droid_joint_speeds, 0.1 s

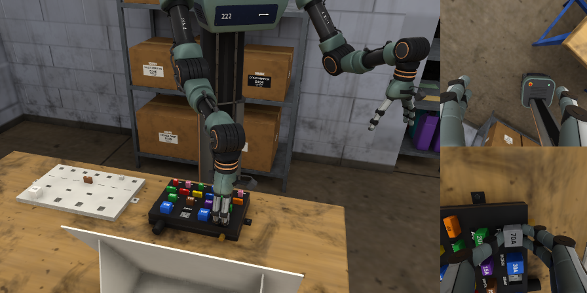R joints 32 0 52 -2 -81 35, 587 -244 45, 4 -4 -100, 82 -57 6, 22, tips 0 -21 145, 12 19 146, -12 18 146. L joints 22 20 93 20 -115 91, 511 353 204, 0 0 -100, 0 -100 0, 126, tips 0 75 145, 12 -74 147, -12 -74 147. Torso joints 916. Base. Camera 1287 -516 678, -82 30 -48, 34 94 1

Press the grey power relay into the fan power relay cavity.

[-0.05, -0.01, 0.20, -0.01, -0.14, 0.00, 0.93, 0.000, -0.066, 0.020, 0.000, 0.052, 0.016, 0.000, 0.052, 0.016, -0.03, 0.03, 0.05, 0.04, 0.00, 0.02, 0.00, 0.000, 0.000, 0.000, 0.000, 0.000, 0.000, 0.000, 0.000, 0.000, 0.001, 0.000, 0.000, 0.00]
